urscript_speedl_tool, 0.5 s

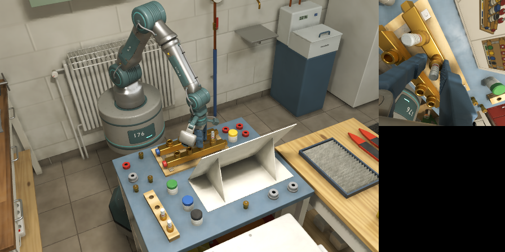R -2 1021 1139, 0 100 0, -35 0 -94, 34. Base. Camera 1973, -3 63 78, 100 5 0

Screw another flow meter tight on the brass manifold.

speedl(in_tool([0.030, -0.013, -0.001, -0.01, -0.02, -2.18]), a=5)
rq_move(160)
set_base([0.000, 0.000, 0.000])
